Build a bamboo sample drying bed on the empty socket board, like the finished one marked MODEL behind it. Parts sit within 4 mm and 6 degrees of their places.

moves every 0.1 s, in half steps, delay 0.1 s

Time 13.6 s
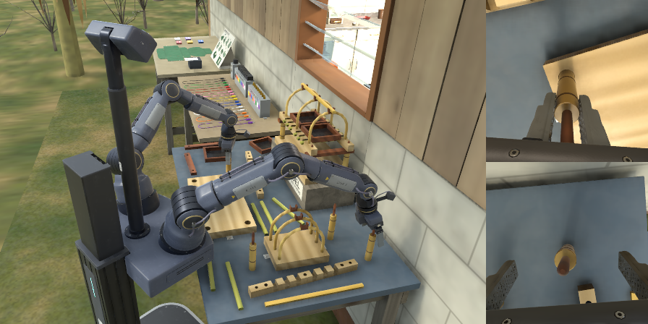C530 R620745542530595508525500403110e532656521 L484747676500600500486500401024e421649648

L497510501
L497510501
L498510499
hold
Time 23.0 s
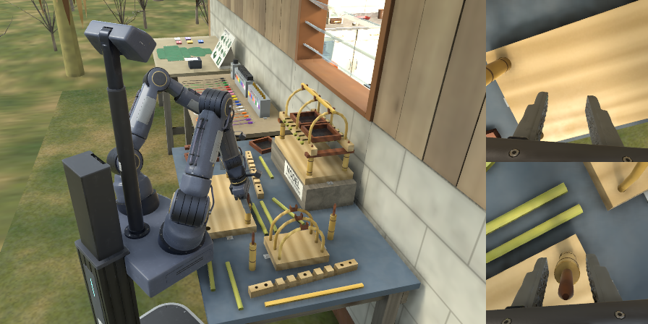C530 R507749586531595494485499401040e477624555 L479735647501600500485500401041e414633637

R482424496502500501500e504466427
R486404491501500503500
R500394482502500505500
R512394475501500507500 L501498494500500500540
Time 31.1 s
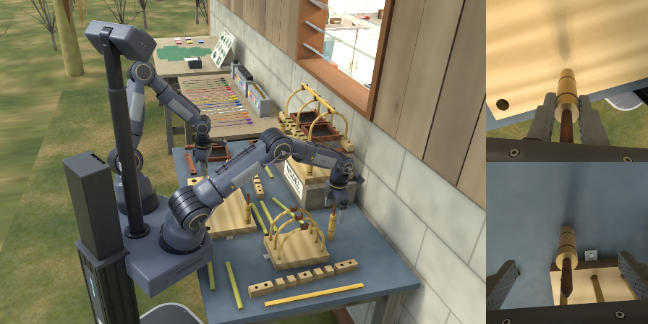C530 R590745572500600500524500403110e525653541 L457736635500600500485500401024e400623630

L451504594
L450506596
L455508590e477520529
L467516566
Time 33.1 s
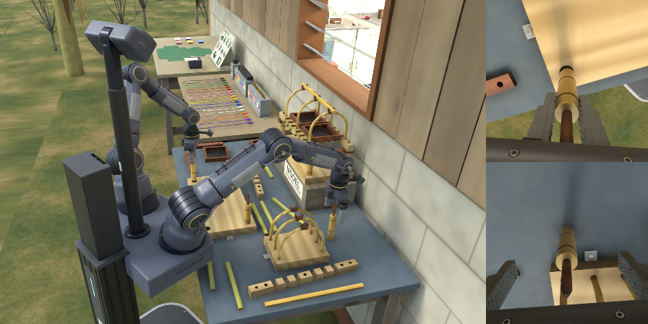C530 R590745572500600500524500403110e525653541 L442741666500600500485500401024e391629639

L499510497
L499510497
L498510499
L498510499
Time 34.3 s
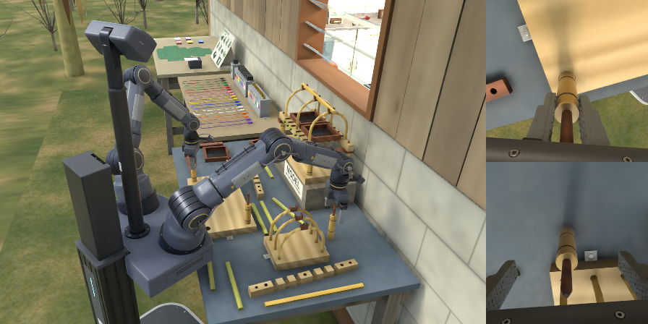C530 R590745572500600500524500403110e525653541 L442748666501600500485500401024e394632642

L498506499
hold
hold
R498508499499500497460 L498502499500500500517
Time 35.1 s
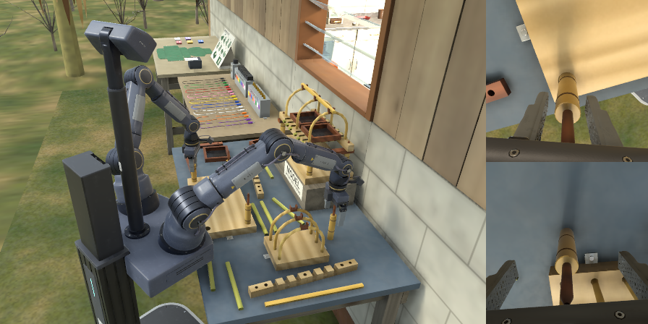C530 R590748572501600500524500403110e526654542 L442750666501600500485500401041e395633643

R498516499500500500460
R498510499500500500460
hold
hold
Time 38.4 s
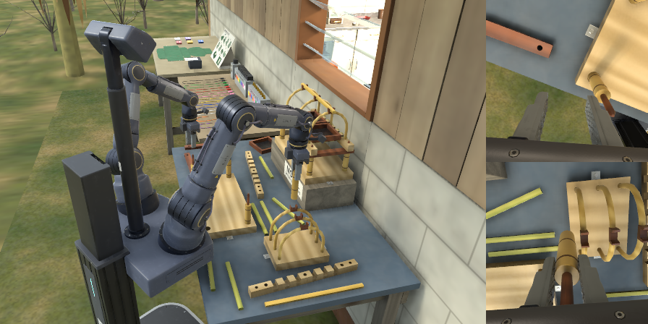C530 R547703574501600500524500403023e492618522 L439727682500600501556500417041e391627636

R395526503 L494536526500462500500
R400530501 L493534528500464500500
R397532502 L494536526500464500500
R397534502 L493536528502462501500
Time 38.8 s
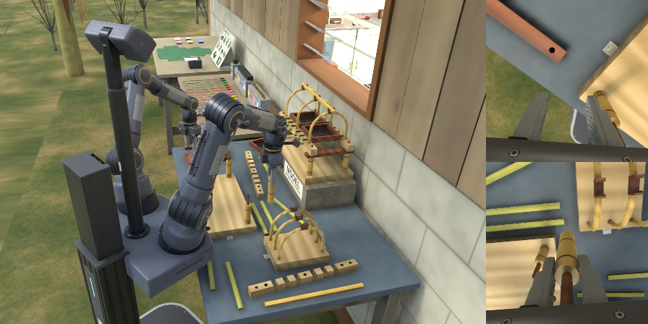C530 R525709574501600500524500403023e485615516 L438735688500600500576500435041e395631641

R398534501 L494536526502462501500
R402536502 L494534526501464498500
R402538502 L492534527501464498500
R402538502e479494521 L493536528500464500500
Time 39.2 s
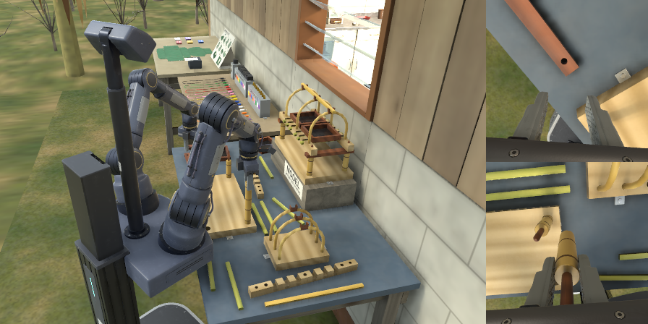C530 R503717575501600500524500403023e481613514 L437743695500600500591500459041e399636646

R400540501 L493538528502462501500
R404542501 L494538526502462501500
R405546499 L494536526500462500500
R409552501 L494538526500464500500
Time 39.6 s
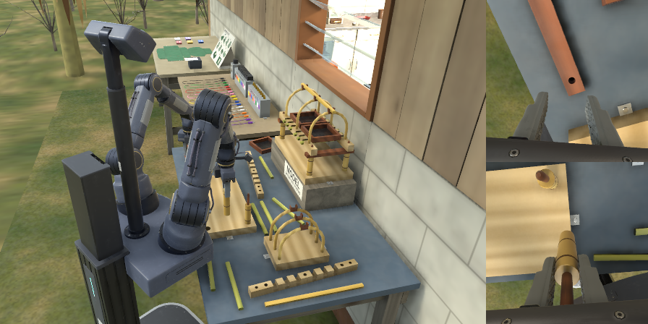C530 R482726576501600500524500403023e477612520 L435752701499600500599501486041e403642650

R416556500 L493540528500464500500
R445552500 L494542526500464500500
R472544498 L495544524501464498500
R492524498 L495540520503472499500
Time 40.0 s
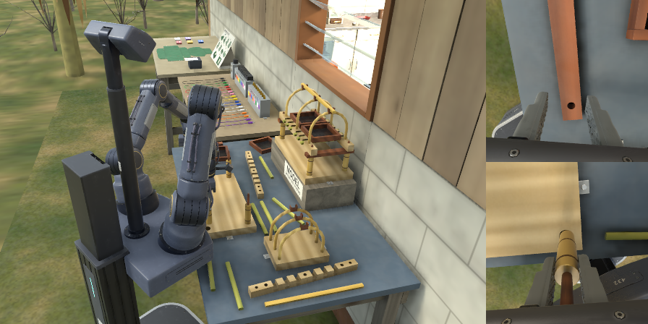C530 R465737576501600500524499403023e470613533 L434761707499600499599501513041e407650655

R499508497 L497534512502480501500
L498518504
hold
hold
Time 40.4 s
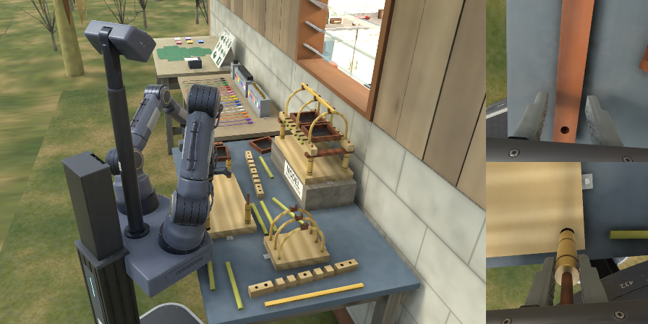C530 R464741576500600500524500403023e470614537 L433768710499600500596501528041e409656658

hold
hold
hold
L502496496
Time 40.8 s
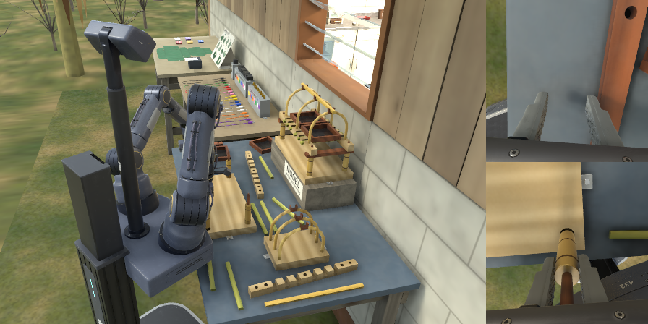C530 R464741576501600500524500403023e470614537 L433768711499600500596501528041e409656658

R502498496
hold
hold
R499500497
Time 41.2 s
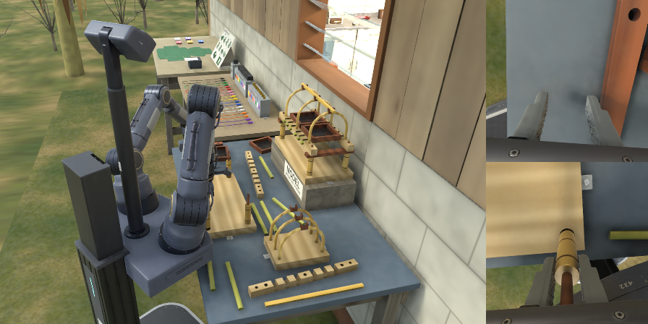C530 R465741576500600500524500403023e470614537 L434768710499600500596501528041e409656658

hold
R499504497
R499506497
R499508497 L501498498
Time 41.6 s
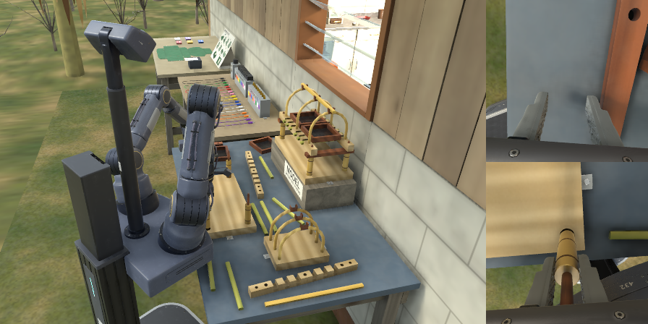C530 R465741576501600500524500403023e470614537 L434768710499600500596501528041e409656658

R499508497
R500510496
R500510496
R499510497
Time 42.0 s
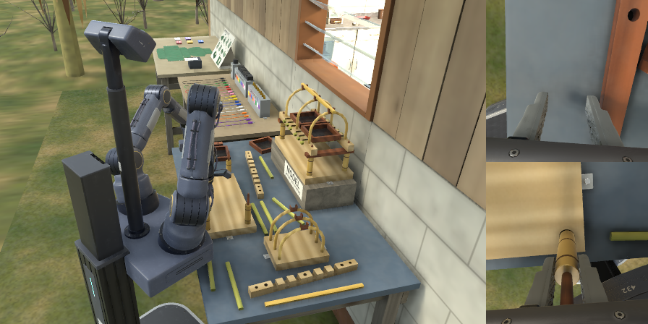C530 R464743576501600500524500403023e469615540 L434768711499600500596501528041e409656658

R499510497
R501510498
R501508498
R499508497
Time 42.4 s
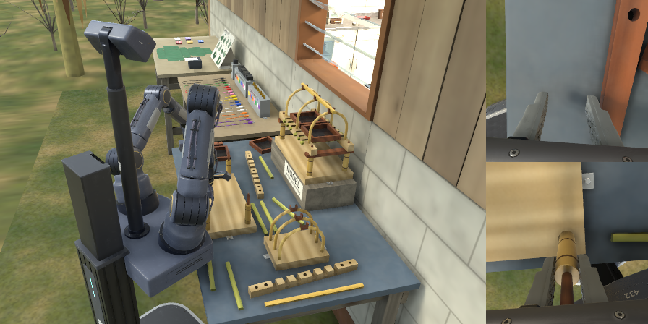C530 R465746576501600500524500403023e469616543 L434768710499600500596501528041e409656658

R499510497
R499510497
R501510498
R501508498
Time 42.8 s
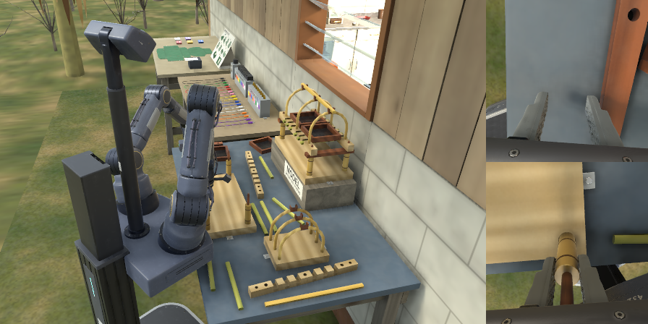C530 R464748576501600500524500403023e468617545 L434768710499600500596501528041e409656658

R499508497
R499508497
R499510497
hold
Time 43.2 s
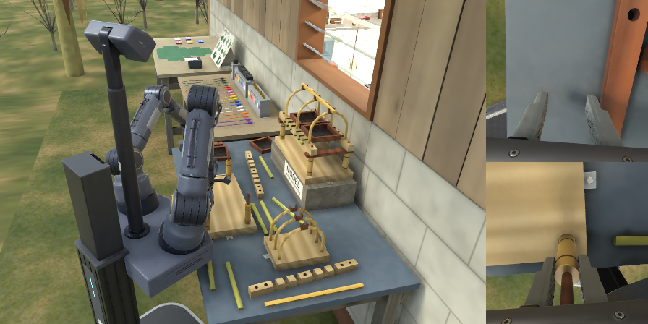C530 R464750576501600500524500403023e468618548 L434768710499600500596501528041e409656658

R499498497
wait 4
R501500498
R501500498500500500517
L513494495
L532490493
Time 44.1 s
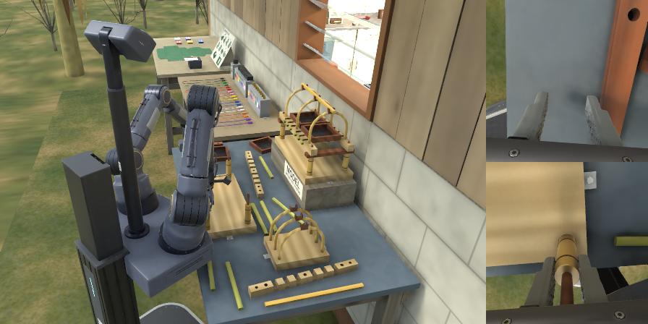C530 R464750576501600500524500403026e468618548 L434768710499600500596501528041e409656658

L556486489501498498500
L569488486
L563498488
R499498497 L542510491
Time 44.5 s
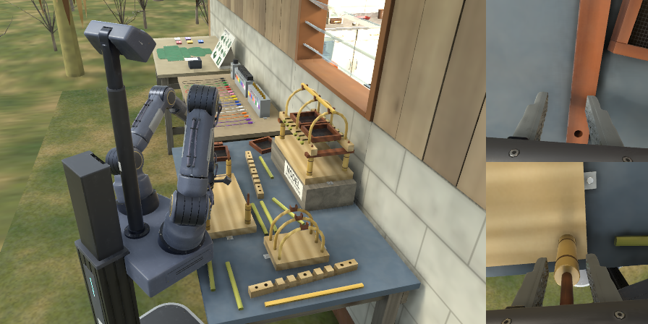C530 R464750576501600500524500403040e468618548 L446766709500600500596500529041e414657656

R499482497 L520510496500498500500
R500462496 L506504496
R516444494
R539432492
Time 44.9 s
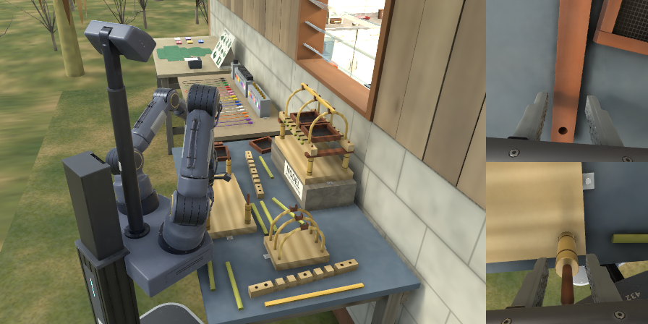C530 R465745576501600500524500403040e468617544 L450768708500600500595500530041e418659656

R565438489
R579446487
R586454486
R588458486500500500500
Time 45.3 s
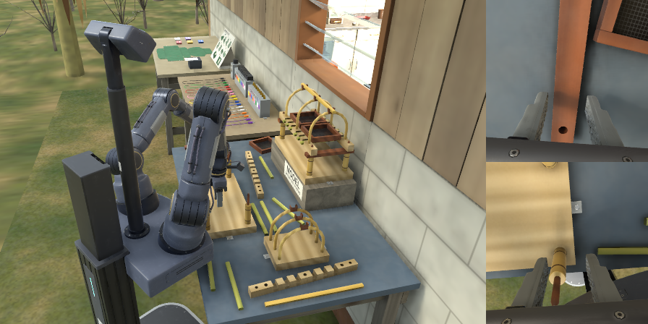C530 R479732574500600500524500403040e476613526 L450768708500600500595500530041e418659656

R591460485
R591460485
R591462485
R591464485
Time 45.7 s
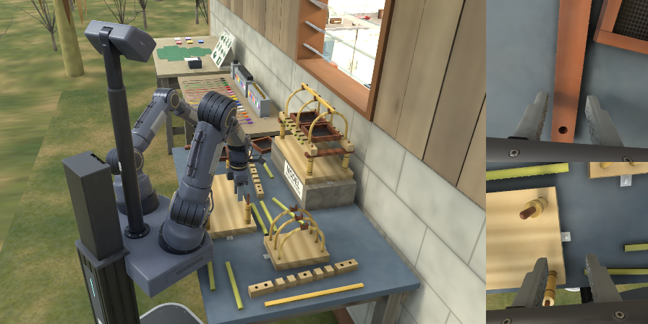C530 R498724572500600500524500403040e481613516 L450768708500600500595500530041e418659656

R593466486
R589472485
R570486487
R551500491
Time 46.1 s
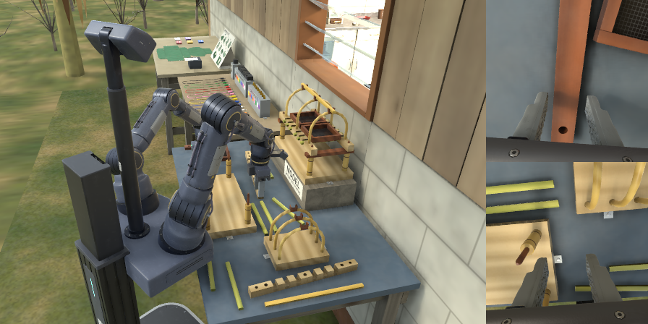C530 R518717569500600500524500403040e484614513 L450768708500600500595500530041e418659656

R527504495
hold
R498500499
hold
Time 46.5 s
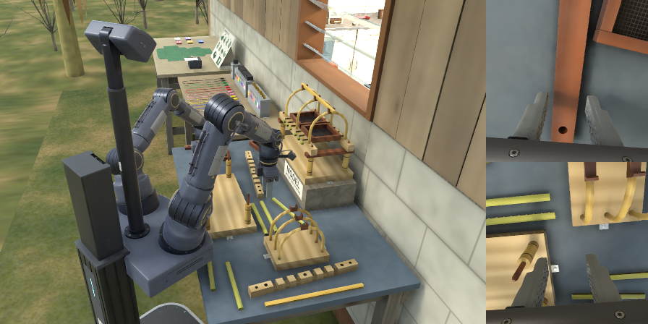C530 R523718568500600500524500403040e486615515 L450768708500600500595500530041e418659656

hold
hold
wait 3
L498512499
L497524501
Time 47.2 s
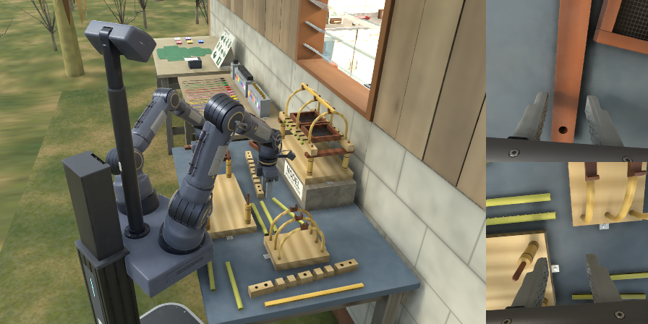C530 R522718569500600500524500403040e486615515 L450768708500600500595500530041e418659656

L497532501
L500528500
L499516497
hold
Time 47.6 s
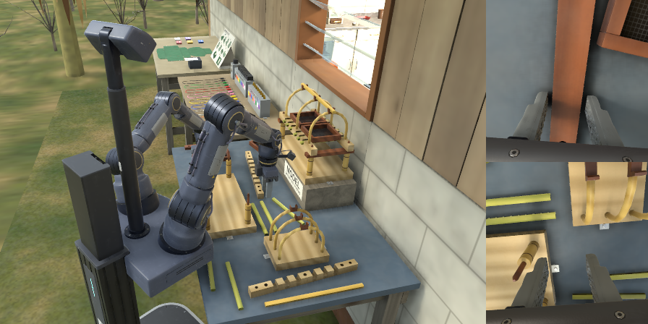C530 R522718569500600500524500403040e486615515 L450774708500600500596500530041e419664658

L498498499
L498498499501500498460
hold
hold
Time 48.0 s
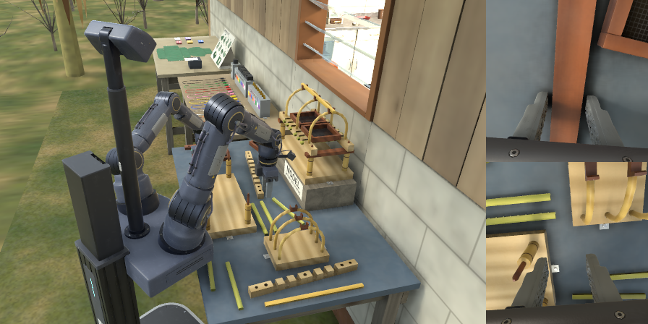C530 R522718569500600500524500403040e486615515 L450775708501600500595499530041e419664658

hold
hold
hold
hold
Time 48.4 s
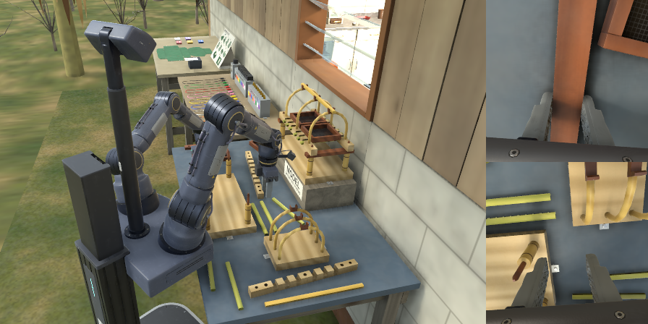C530 R522718569500600500524500403040e486615515 L450775708501600500595499530029e419664658

hold
L501474498
L500444496502502501500
L502414492502504501500
L501396483499506502500
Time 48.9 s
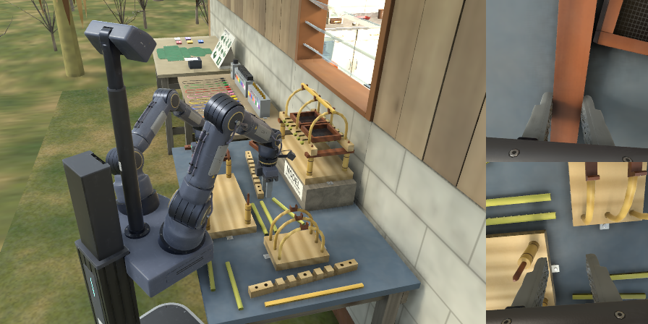C530 R522718569500600500524500403040e486615515 L450767708501600501596499529029e418660656

L505390471499510502500
L508396460500514500500
L510404445500518500500
L513410431500524500500
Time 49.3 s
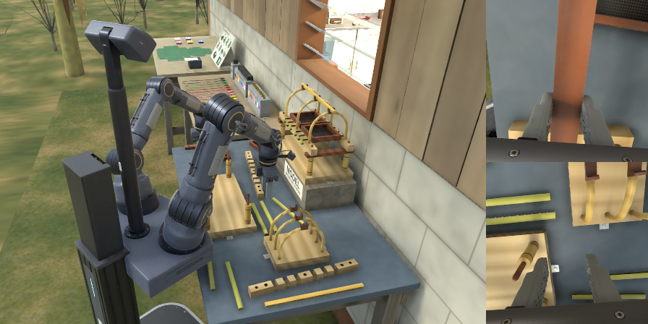C530 R522718569500600500524500403040e486615515 L451745702500600501598499521029e414645648

L517424417500530500500
L519436409500532500500
L520448401497534501500
L519456398497536501500
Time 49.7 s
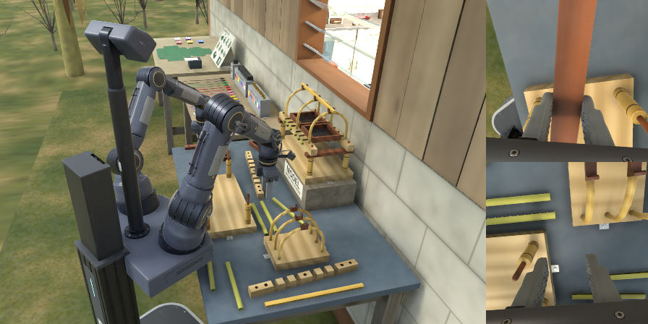C530 R522718568500600500524500403040e486615515 L455730684501600501600499499029e409631637

L522466393499538502500
L521474390500540500500
L522482393500540500500
L522488393500538500500
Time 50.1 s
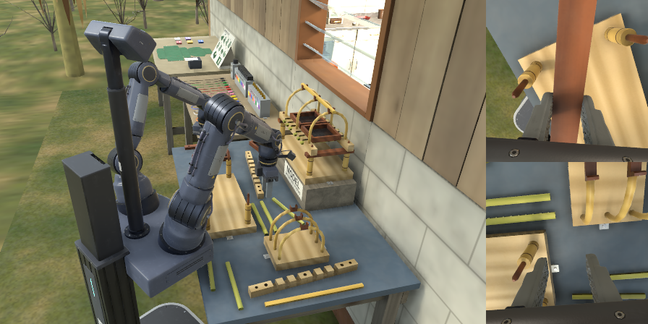C530 R523718568500600500524500403040e486615515 L460724661500600501596500471029e404623627

L522494393500538500500
L520496392498538499500
L520496392498538499500
L521496395500538500500
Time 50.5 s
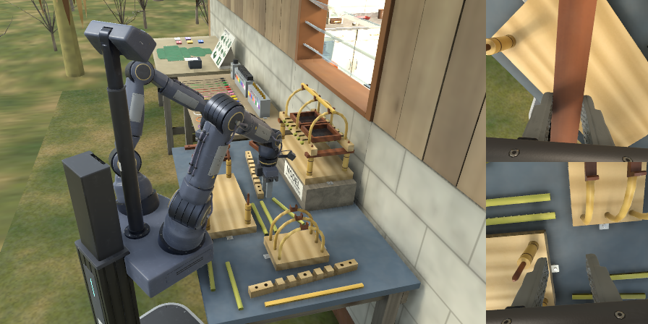C530 R523718568500600500524500403040e486615515 L465723639501600500584500445029e403619621

L522498393500538500500
L522498393500538500500
L520500392500538500500
L520500392500538500500
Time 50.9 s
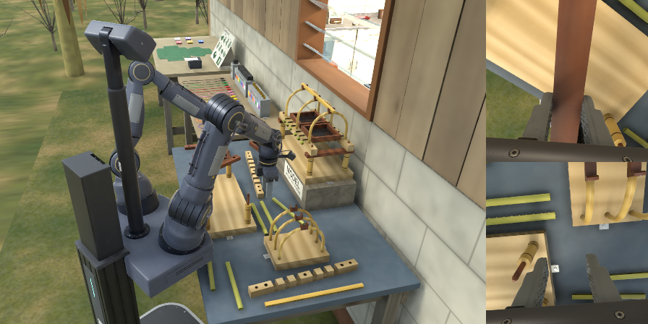C530 R523718568500600500524500403040e486615515 L470722616501600501565500424029e405618616

L522502393498538499500
L522502393497538501500e541506484
L522506393500540500500e546508482
L518510400500536500500e547510476
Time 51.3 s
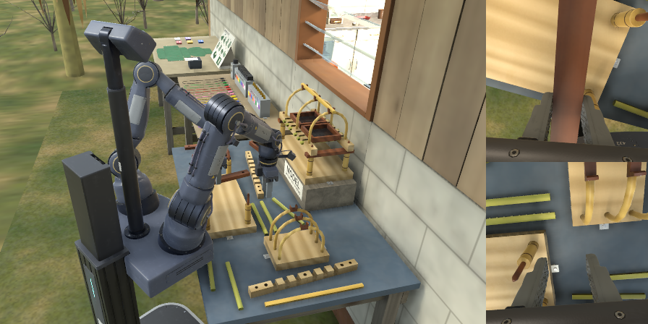C530 R523718568500600500524500403040e486615515 L475723593500600500541500409029e413618612

L514516425498526499500
L508522455498516499500
R496498500 L501516478
hold
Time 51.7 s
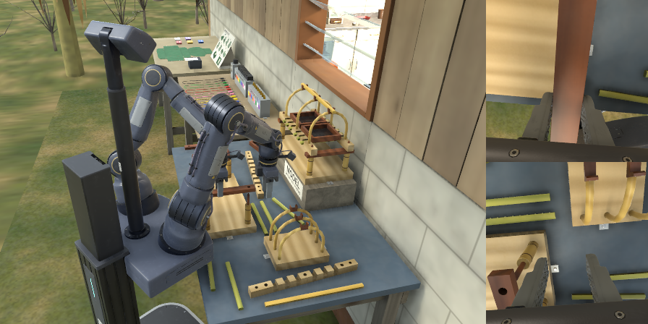C530 R523718568500600500524500403040e486615515 L478727579500600500524500403029e421620607

L497498501501500498500
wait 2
L498498499500500500500
hold
L496500498
